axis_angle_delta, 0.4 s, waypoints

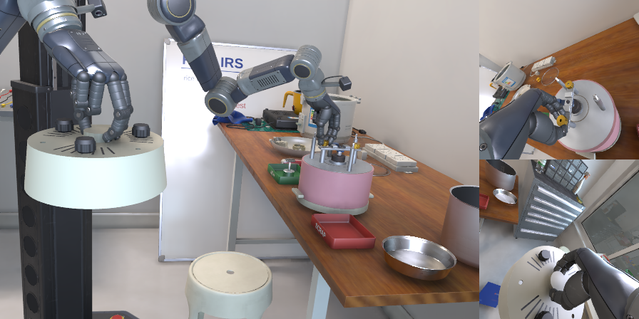R 408 -268 306, 0 0 -100, 99 15 0, 32, tips 14 23 124, 24 69 125, 6 71 125, -10 43 56, -22 42 51. L 446 455 190, 0 0 -100, -13 -99 0, 16, tips 14 -31 125, 24 -62 125, 7 -62 125, -10 -43 56, -22 -42 51. Base. Camera 927 -674 460, -53 80 -28, 81 58 9

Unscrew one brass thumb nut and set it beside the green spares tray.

right position: 0.0 0.0 0.0; gripper: 1.7; thumb: 0.3 2.6 -0.8; index: -0.2 -1.3 -0.4; middle: 0.0 -1.3 -0.5; ring: 0.0 0.0 0.0; little: 0.1 -0.1 0.1
left position: -0.1 0.0 1.8; gripper: 0.0; thumb: 0.0 -1.0 -0.3; index: -0.1 0.3 -0.1; middle: 0.0 0.7 -0.3; ring: 0.0 0.0 0.0; little: 0.1 0.1 0.0
base: 0.0 0.0 0.0
